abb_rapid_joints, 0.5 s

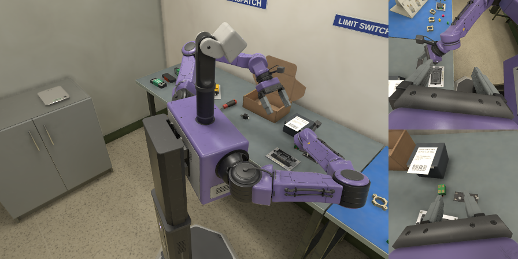R joints 96 37 70 109 36 47 48, 575 -20 92, 60 42 -68, 57 -82 0, 49. L joints 134 58 68 123 125 55 -43, 411 42 311, 10 -75 -66, -99 -15 3, 94. Torso joints 746. Base. Camera -270 -679 942, 30 72 -62, 92 -39 -2
T_ROB_R: MoveAbsJ [96.3,37.4,70.5,109.1,36.0,47.1,47.9], vmax, fine, tool0;
T_ROB_R: g_MoveTo 49.0;
T_ROB_L: MoveAbsJ [133.5,58.0,68.0,123.1,124.9,54.7,-42.6], vmax, fine, tool0;
T_ROB_L: g_MoveTo 94.0;
Set_torso [746.4];
Set_base [0.0,0.0,0.0];

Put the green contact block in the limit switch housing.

T_ROB_R: MoveAbsJ [89.0,22.3,71.5,95.3,27.9,49.2,56.0], vmax, fine, tool0;
T_ROB_L: MoveAbsJ [133.5,57.9,68.0,123.1,124.9,54.6,-42.6], vmax, fine, tool0;
